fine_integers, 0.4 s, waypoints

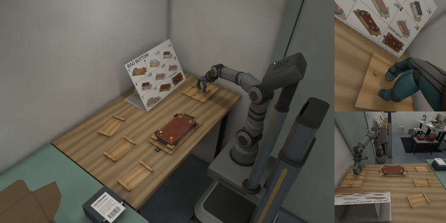R 453 -157 71, 0 1 -100, 92 -39 -1, 29, tips 13 18 104, 20 60 106, 6 60 105. Base. Camera -179 1008 1006, 46 -60 -65, -79 -62 1
45270,-15671,7100,-26073,-17308,-35,2873,1280,1842,10437,2024,5977,10561,590,5971,10532,0,0,0

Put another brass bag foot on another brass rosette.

45649,-22153,4822,-24788,-19255,-31,2924,1269,1807,10423,2020,5937,10583,590,5989,10538,9,-33,1
